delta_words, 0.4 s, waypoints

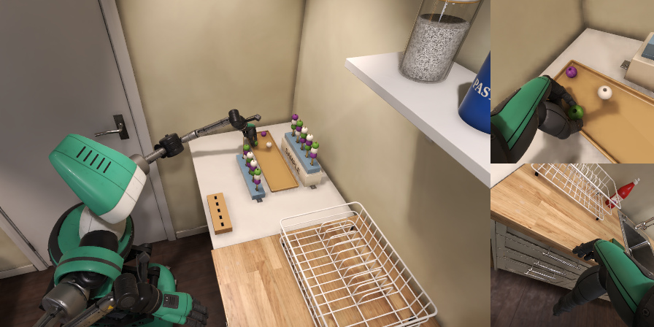R -172 896 354, 0 100 0, 100 0 8, 96, tips 15 -12 123, 21 106 124, 4 106 125, -13 107 122, -28 104 102. L 53 986 1252, 30 93 -19, -25 -12 -96, 14, tips 15 -25 124, 16 -63 126, 7 -44 69, -10 -41 61, -21 -40 55. Base. Camera 988, 0 67 74, 100 0 0

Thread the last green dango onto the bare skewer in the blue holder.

R right 0 L left 16 up 61 near 21 cw 10 close 14t501495500i500505499m500500499r499500498l500499499 B500500500
